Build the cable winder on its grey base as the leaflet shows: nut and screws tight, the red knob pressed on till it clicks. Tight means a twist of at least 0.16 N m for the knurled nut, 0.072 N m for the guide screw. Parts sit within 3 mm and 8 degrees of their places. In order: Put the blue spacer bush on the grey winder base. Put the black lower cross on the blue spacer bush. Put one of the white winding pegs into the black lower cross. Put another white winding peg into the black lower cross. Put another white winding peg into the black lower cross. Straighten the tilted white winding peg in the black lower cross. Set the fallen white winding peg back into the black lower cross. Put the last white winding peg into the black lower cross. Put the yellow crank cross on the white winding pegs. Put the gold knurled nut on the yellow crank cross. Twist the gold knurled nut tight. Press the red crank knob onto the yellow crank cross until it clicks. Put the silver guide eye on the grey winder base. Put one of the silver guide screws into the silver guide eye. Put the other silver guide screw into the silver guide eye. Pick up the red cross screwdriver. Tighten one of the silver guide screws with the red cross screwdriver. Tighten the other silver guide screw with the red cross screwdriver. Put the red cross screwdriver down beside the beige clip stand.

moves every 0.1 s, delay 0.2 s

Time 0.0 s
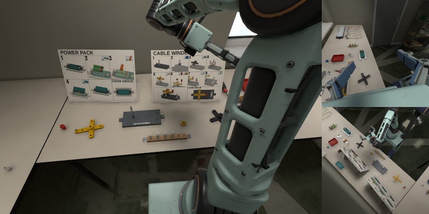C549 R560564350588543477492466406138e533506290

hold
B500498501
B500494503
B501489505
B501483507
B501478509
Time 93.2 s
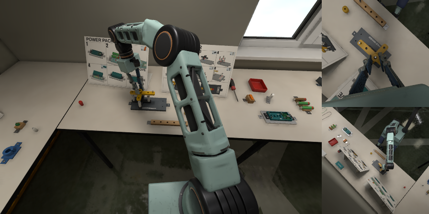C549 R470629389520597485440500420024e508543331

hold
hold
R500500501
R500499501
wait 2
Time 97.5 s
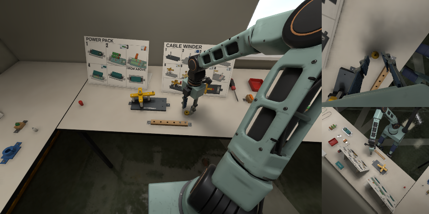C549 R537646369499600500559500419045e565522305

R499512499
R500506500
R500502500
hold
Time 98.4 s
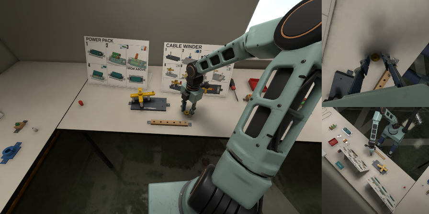C549 R536653369499600500559500419038e565525309

hold
hold
hold
R497489501500495500500
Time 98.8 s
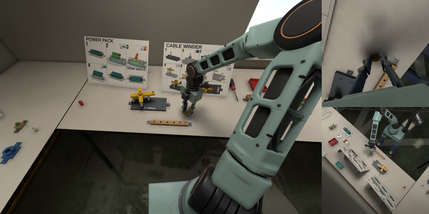C549 R536653369499600500559500419027e565525309

R493478502500488500500
R481472505500478500500
R469471509500470500500
R461472511499467500500
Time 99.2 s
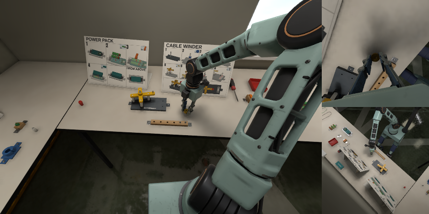C549 R534648369499600500566501425027e565523307

R458476512499468500500
R457479513500469500500
R456481513500469501500
R455482513500469501500
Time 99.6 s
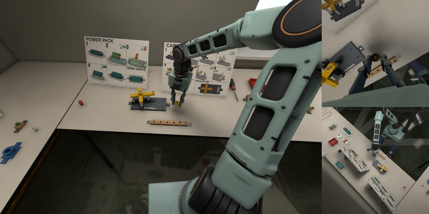C549 R519636374500600499593500464027e562524310

R454484514501469500500
R454486514501470500500e482517524
R453487513500471501500
R456489513500473501500
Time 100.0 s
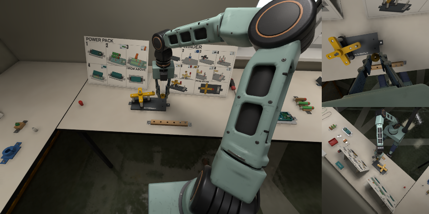C549 R499628380500600499599500510027e555529319

R458490512501475500500
R464494510501479500500
R471498508501483501500
R482503506501489501500
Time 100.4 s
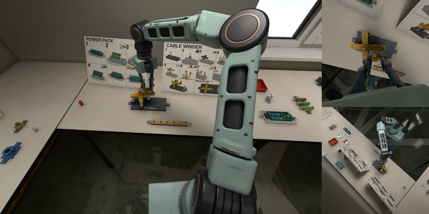C549 R480623385500600499586501550027e544537329

R490505504500494500500
R496504502500498500500
hold
R500500499
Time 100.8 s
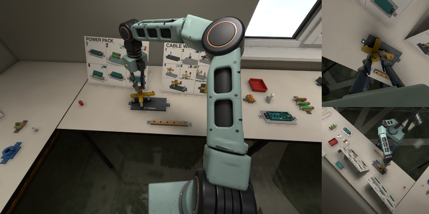C549 R471624388500600499576501565027e538541334

hold
hold
hold
R500501500
